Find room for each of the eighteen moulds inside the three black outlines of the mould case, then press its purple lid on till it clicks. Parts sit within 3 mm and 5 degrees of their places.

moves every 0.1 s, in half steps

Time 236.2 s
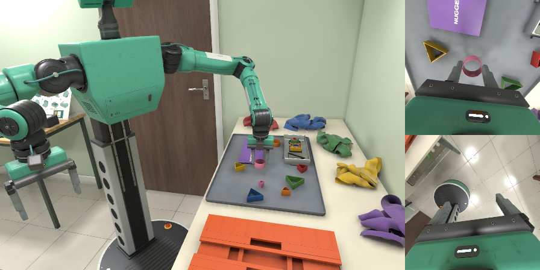C523 R403592374501600500432500427110e310537380 L556647503500600500596500473048e549552587

L548468558
L565486574
L574498583
L575498584e485472537
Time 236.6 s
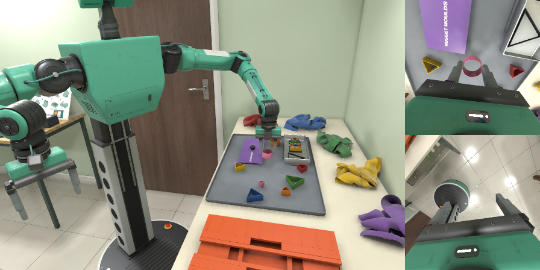C523 R403592374501600500432500427110e309537380 L569643517500600500596500473048e545546597

L574498583
L572498582
L571500584
L574498583
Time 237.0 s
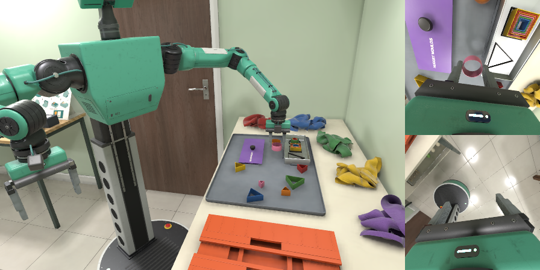C523 R403592374501600500432500427110e309537380 L584643534499600500596501473048e542542603

L574498583
L572498582
L572498582
L573498580
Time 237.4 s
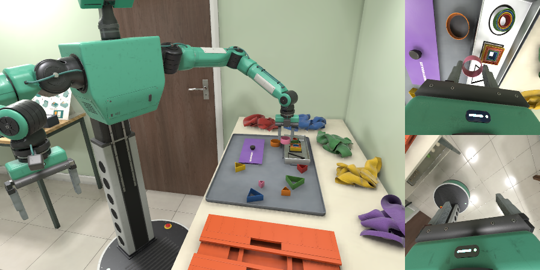C523 R403592374500600500432500427110e310537380 L600643551499600500596501473048e540541606

L569500578
L564502571
L552508560
L541512547e511508479
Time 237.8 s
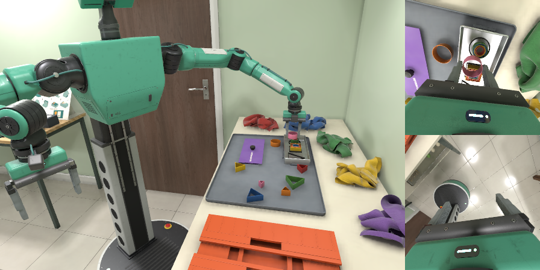C523 R403592374500600500432500427110e310537380 L613644566499600500596501473048e541544604

L528512533
L516508520
L506506510
hold
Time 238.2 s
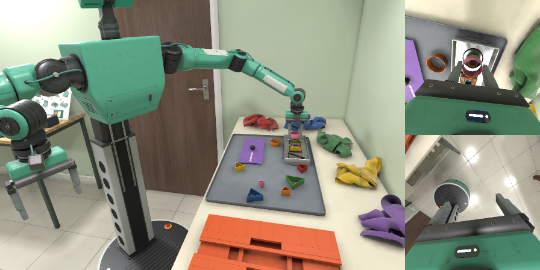C523 R403592374500600500432500427110e310537380 L618647571499600500596501473048e543545601

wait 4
L498496499
hold
hold
hold
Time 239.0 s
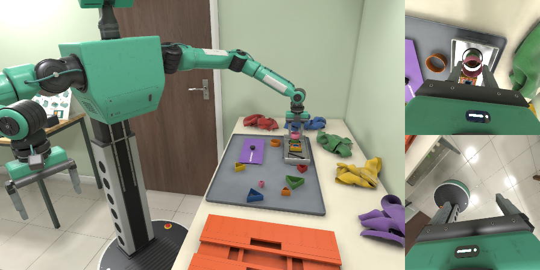C523 R403592374500600500432500427110e310537380 L618647571499600500596501473048e543545601

L497502501
L497504501
L497506501
L499508502
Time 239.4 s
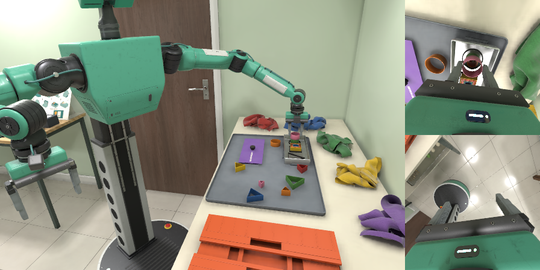C523 R403592374500600500432500427110e310537380 L618648571499600500596501473048e543545600

L497512501
L497514501
L497518501
L497522501
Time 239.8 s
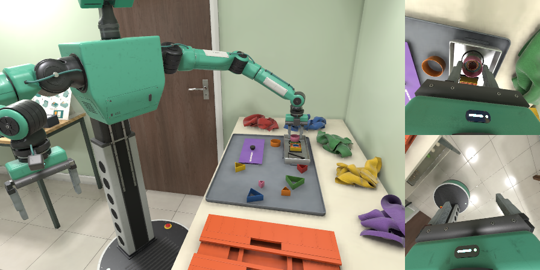C523 R403592374500600500432500427110e310537380 L618652571499600500596501473048e544547599

L498520499
L498516499
L499508502
L499504502
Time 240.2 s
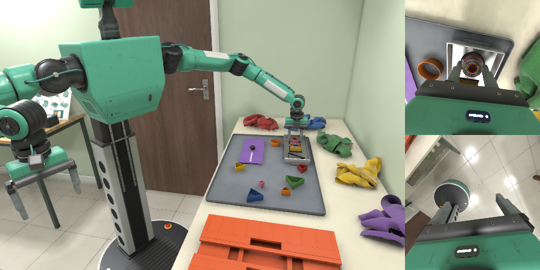C523 R403592374500600500432500427110e310537380 L618655571499600500596501473048e544549597

hold
hold
hold
L497498501500500500509
hold
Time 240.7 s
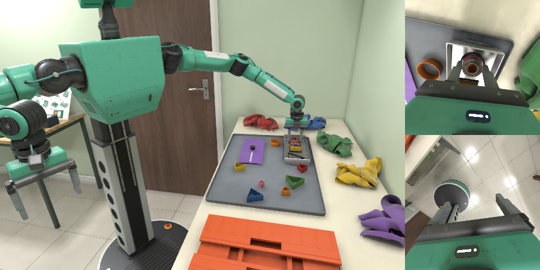C523 R403592374500600500432500427110e310537380 L618656571499600500596501473058e544550597

hold
hold
L497486501
L497466501
L487454500
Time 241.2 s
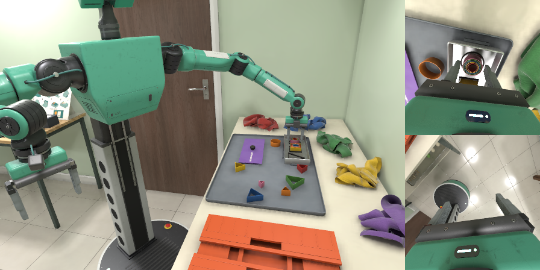C523 R403592374500600500432500427110e310537380 L618653571499600500596501473058e544548598

L469458499
L448472499498500499503
L430486499
L421498499500500500500
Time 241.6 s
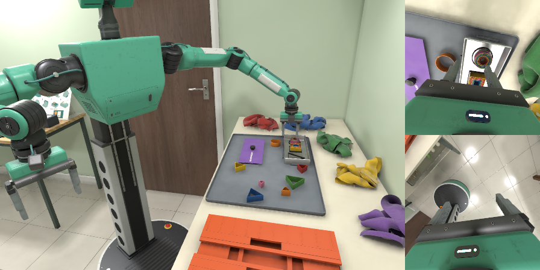C523 R403592374500600500432500427110e310537380 L609647571500600500596500473061e539541608

L422504497
L433508498
L446510498
L460512499
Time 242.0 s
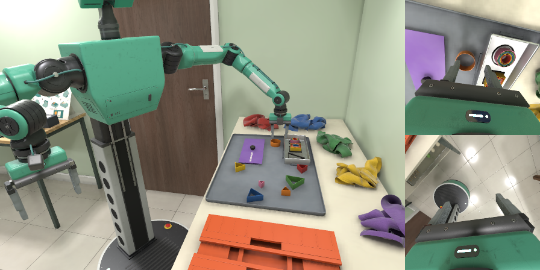C523 R403592374500600500432500427110e310537380 L595649570500600500596500473061e534537614

L472510501
L482506499
hold
hold
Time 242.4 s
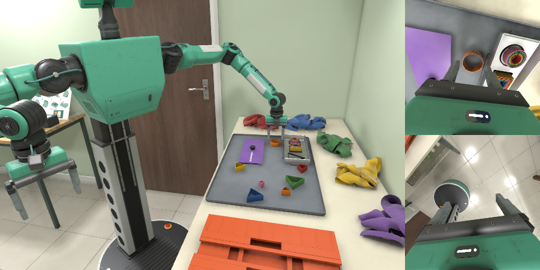C523 R403592374500600500432500427110e310537380 L591651570500600500596500473061e534537615

hold
L499516502
L499532502
L497532501
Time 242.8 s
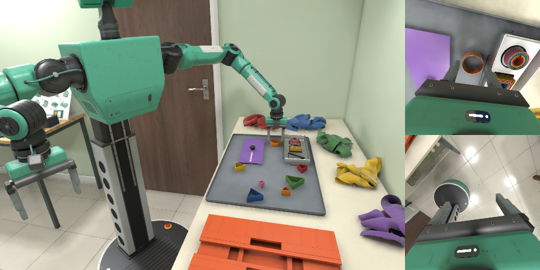C523 R403592374500600500432500427110e310537380 L591654570500600500596500473061e535538613

L499518502
hold
L497500501
hold
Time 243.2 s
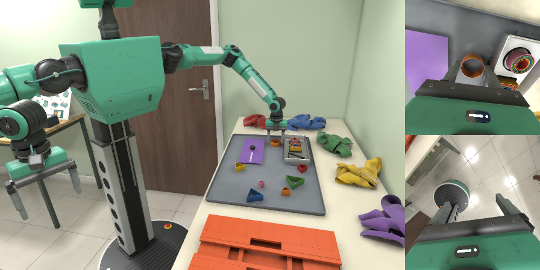C523 R403592374500600500432500427110e310537380 L591657570500600500596500473061e535539612

L497498501500500500492
hold
hold
hold
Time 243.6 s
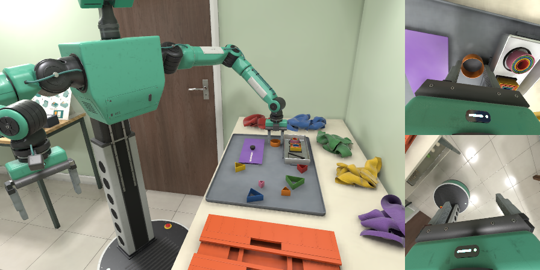C523 R403592374500600500432500427110e310537380 L591657570500600500596500473054e535539612

L497482501
L497452501
L506434501
L520438501
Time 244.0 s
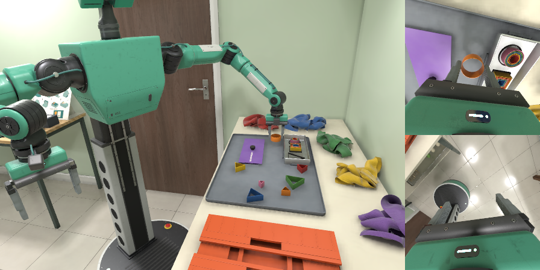C523 R403592374500600499432500427110e310537380 L592647570500600500596500473054e533536615

L542456502
L567478502
L579494501
L577502501
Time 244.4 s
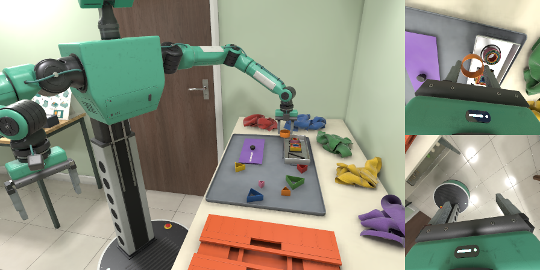C523 R403592374500600500432500427110e310537380 L606644571499600500596501473054e536539611

L567506502e532524454
L552510501
L538508500
L524510502
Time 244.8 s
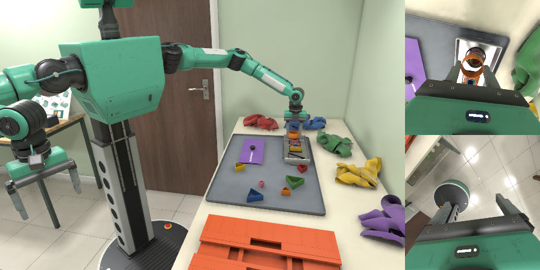C523 R403592374500600500432500427110e310537380 L616646571499600500596501473054e542543603

L514506503
hold
hold
hold
L500500500
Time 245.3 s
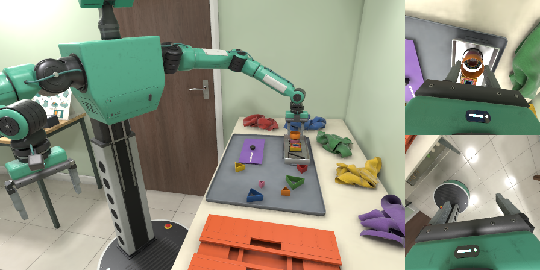C523 R403592374500600500432500427110e309537380 L618647571500600500596500473054e543545601

L500506500
L498508499
L498508499
L498512499
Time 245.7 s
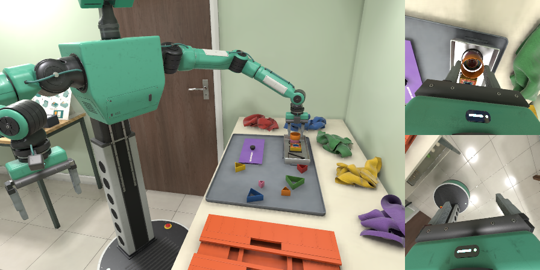C523 R403592374500600500432500427110e310537380 L618649571500600500596500473054e543546600

L497516501
L497518501
L499520502
L498520499
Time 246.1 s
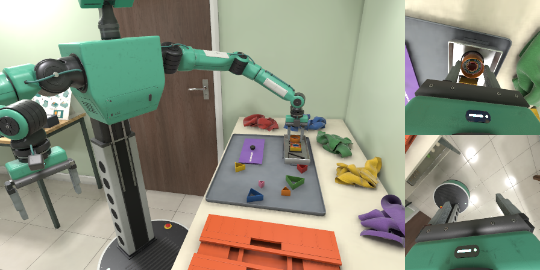C523 R403592374500600500432500427110e310537380 L618654571500600500596500473054e544548598

L498516499
L497508501
L497504501
hold
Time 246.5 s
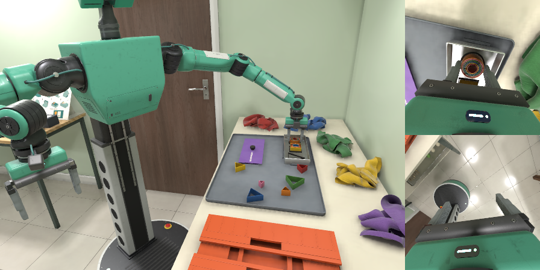C523 R403592374500600500432500427110e310537380 L618656571500600500596500473054e544550597

hold
hold
L499496502500500500510
hold
hold
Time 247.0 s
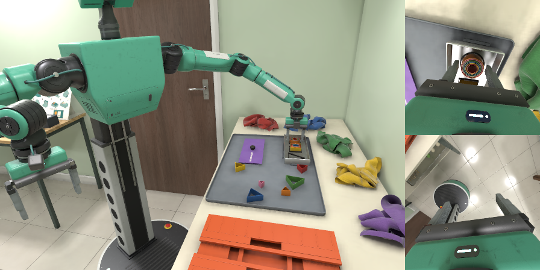C523 R403592374500600500432500427110e310537380 L618656571499600500596500473064e544550597

L498498499
L498486499
L497466501
L490454490500498500500
L474458468500494500500
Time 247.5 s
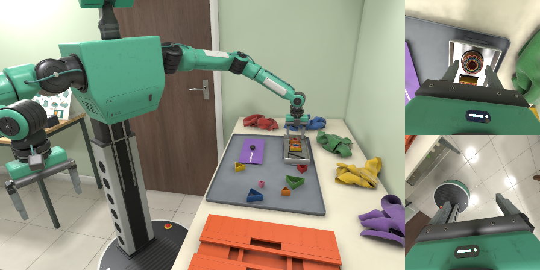C523 R403592374500600500432500427110e310537380 L617651570500600500596500474064e543547600

L457472441500490500469
L444486422500486500500
L436494411500486500500
L435496410500486500500e507494492
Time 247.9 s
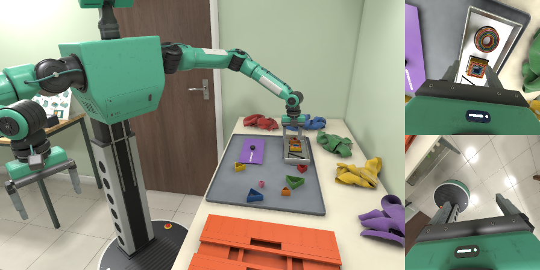C523 R403592374500600500432500427110e310537380 L607647555500600500598500482064e542544602

L435498410499486502500
L437498410499486502500
L436498411499486502500
L436498411500486500500
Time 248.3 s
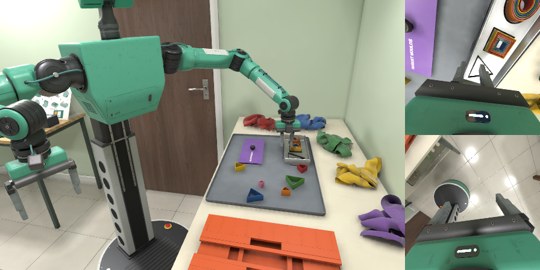C523 R403592374500600500432500427110e310537380 L594647536500600500600500492033e544544599

L435500410500486500500
L435498410500486500500
L437498410499486502500e519516456
L437498410499486502500e521512452
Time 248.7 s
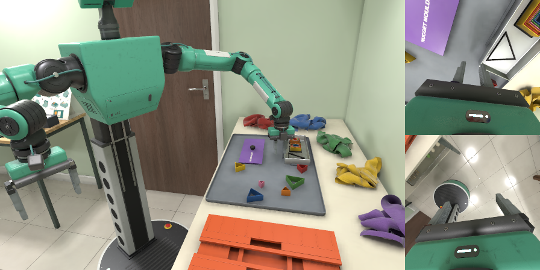C523 R403592374500600500432500427110e310537380 L581647517500600500600500503033e547548592

L438498412500486500500
L436498411500486500500
L436498411500486500500
L436498411500486500500
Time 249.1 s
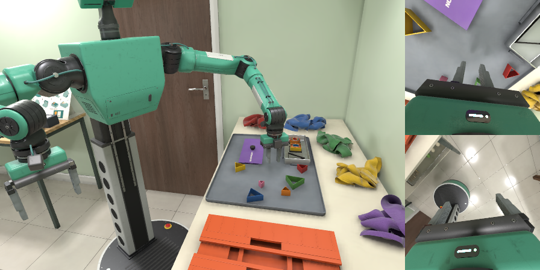C523 R403592374500600500432500427110e309537380 L568647498500600500599500513033e551552581

L440498413500486500500
L444500418498486499500e512524431
L449506430497486501500e509520437
L458510443499486502500
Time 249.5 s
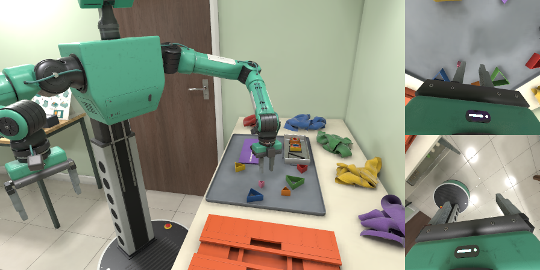C523 R403592374500600500432500427110e309537380 L557648481500600500597500523033e553557567

L470512459500486500500
L478512473500488500500
L487510486
L496504495
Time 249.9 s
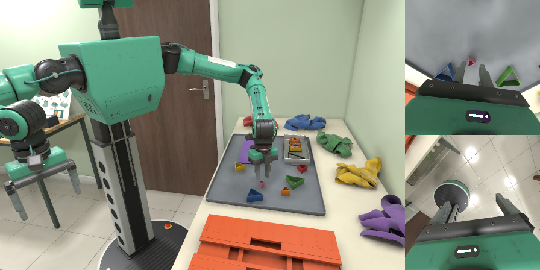C523 R403592374500600500432500427110e309537380 L552650474500600500595500531033e554560561

hold
L499498502
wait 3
L500500504
hold
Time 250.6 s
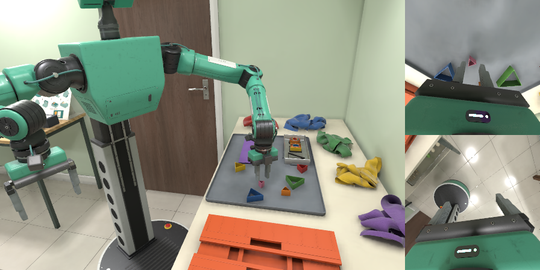C523 R403592374501600500432500427110e309537380 L552651474500600500595500531033e554561561

hold
hold
L499516502
L498532504
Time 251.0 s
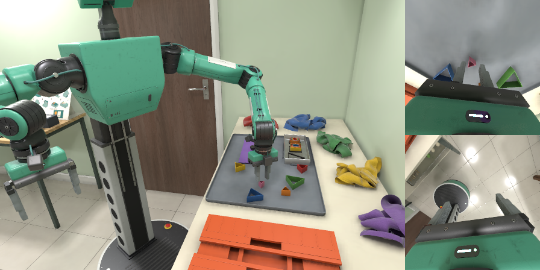C523 R403592374501600500432500427110e309537380 L552653474500600500595500531033e553561561

L498532504
L499520502
L499508502
hold
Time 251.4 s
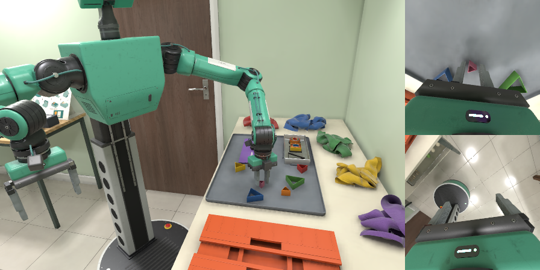C523 R403592374501600500432500427110e309537380 L552657474500600500595500531033e553564560

hold
L501498503500500500484
hold
hold
hold
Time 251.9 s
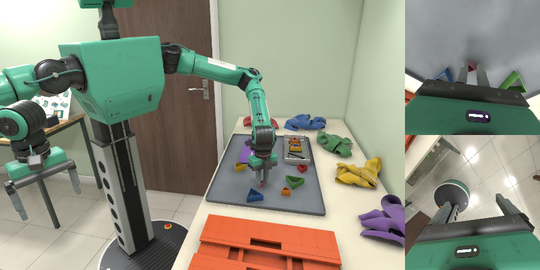C523 R403592374500600500432500427110e309537380 L552657474500600500595500531020e553563560

L499482502
L499452502
L506434510498502499500
L517438523500508500500e508462527
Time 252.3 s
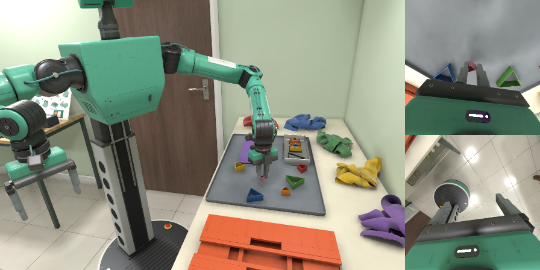C523 R403592374501600500432500427110e309537380 L552649475500600500595500530020e553560562

L535456541500514500500
L555478559500518500500
L568494573500520500500
L570500576500520500500
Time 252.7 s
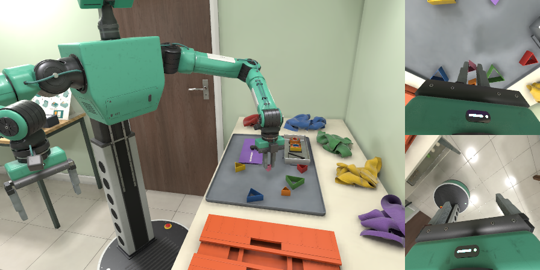C523 R403592374501600500432500427110e309537380 L563643486500600500598500519020e553554573

L568500575500518500500
L568498575500518500500
L568498575501520498500e491478538
L568498575501520498500
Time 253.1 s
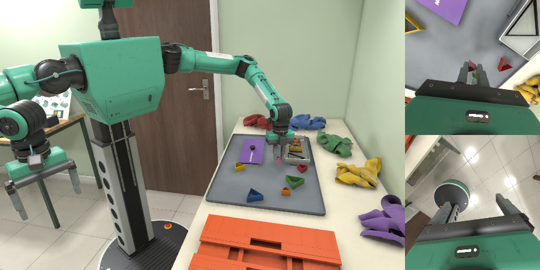C523 R403592374501600500432500427110e309537380 L577643502500600500600500505020e551550583

L571498575500518500500
L570500576500518500500
L568500573499520497500
L563502568499520497500
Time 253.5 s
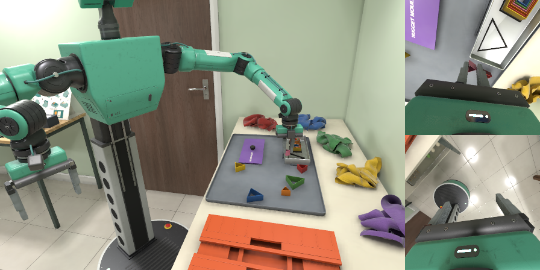C523 R403592374500600500432500427110e309537380 L592644517500600500600500491020e549548589

L555504559500520500500
L544510549500518500500
L532512538501516498500
L521512525501514498500
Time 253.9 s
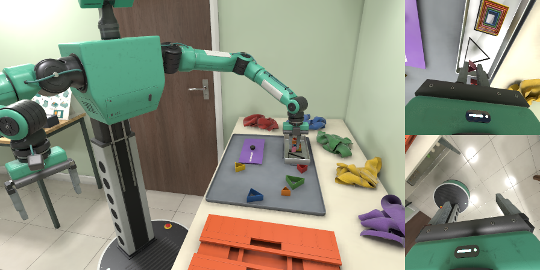C523 R403592374500600500432500427110e309537380 L602646528500600500597500478020e548548591

L513506514501510498500
hold
L499498502500502500500
hold
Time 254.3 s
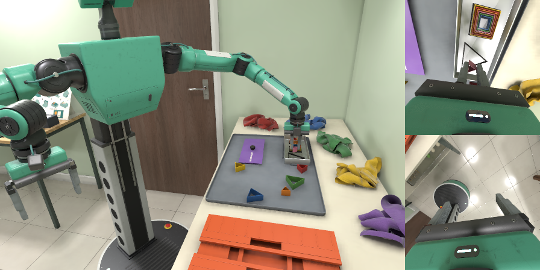C523 R403592374500600500432500427110e309537380 L604647529500600500596500473020e548548591

hold
L497512501500502500500e506500489
L497526501
L498536499
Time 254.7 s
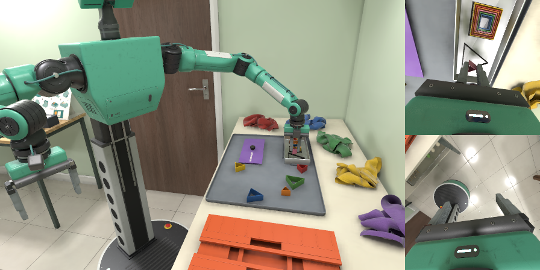C523 R403592374500600500432500427110e309537380 L604650529500600500596500472020e548549589

L499538502
L499528502
L499514502
hold
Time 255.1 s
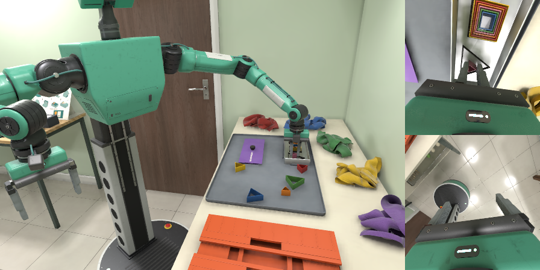C523 R403592374500600500432500427110e309537380 L604656529500600500596500472020e549552587

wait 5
L498498499
hold
hold
L497498501
hold
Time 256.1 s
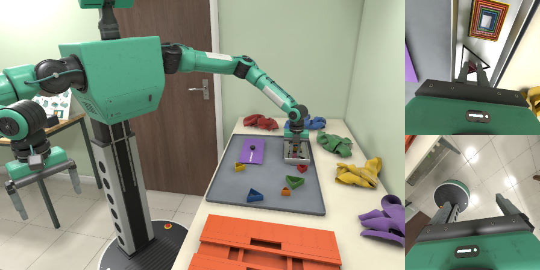C523 R403592374500600500432500427110e309537380 L604656529500600500596500472020e549552587

L497498501500502500510
hold
hold
hold
L499488502
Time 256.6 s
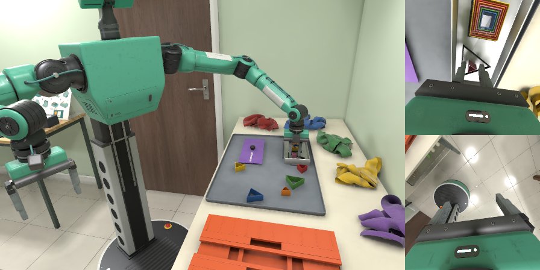C523 R403592374500600500432500427110e309537380 L604656529500600500596500471030e549552587

L499468502
L492454489498502499500
L483456468498506499500
L472470442500510500512
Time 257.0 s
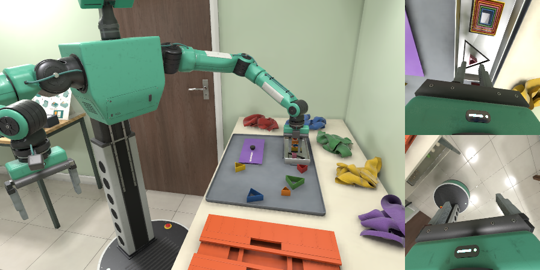C523 R403592374500600499432500427110e309537380 L602649526500600500595500469030e548549589

L464486419500512500500
L459496407500514500500e519510449
L458498405500516500500
L457498407500516500500
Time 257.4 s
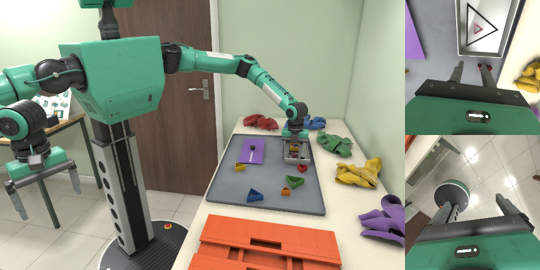C523 R403592374500600500432500427110e310537380 L595647508500600500592500460042e552550580

L456498408500514500500
L457496407500514500500
L457498407500514500500e514514428
L457498407500514500500e512510427
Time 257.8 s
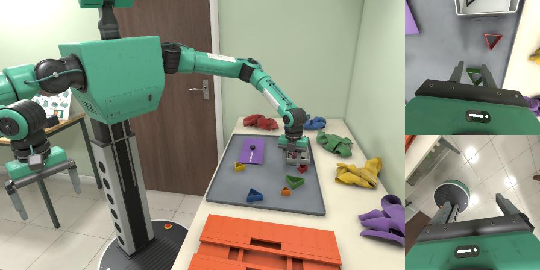C523 R403592374500600500432500427110e309537380 L586647488500600500587500451042e554554568

L457498407500514500500
L458498409500514500500
L461500416500516500500
L466506427498516499500
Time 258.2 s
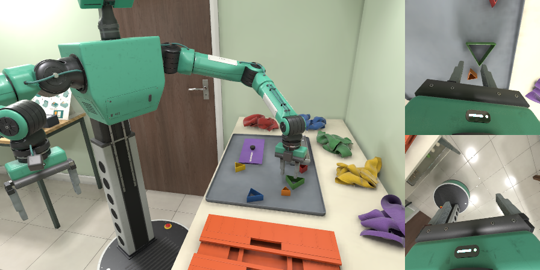C523 R403592374500600500432500427110e309537380 L577647469500600500581501441042e555557553

L473510440498514499500
L480512457500512500500
L486512472500512500500
L491508486
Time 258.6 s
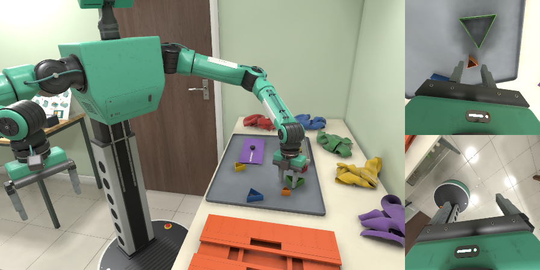C523 R403592374501600500432500427110e309537380 L573650458500600500575501434042e555560543

hold
L500498500
hold
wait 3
L500498504
